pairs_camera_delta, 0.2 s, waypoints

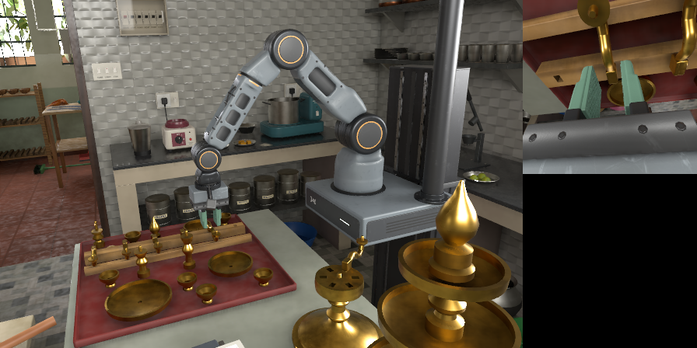R -141 129 1123, 2 93 36, -93 14 -34, 26. Base. Camera 528, -3 -95 -31

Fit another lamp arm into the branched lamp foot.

position x=-1 y=+18 z=+6 rotation rx=+0.0 ry=+0.0 rz=+0.1
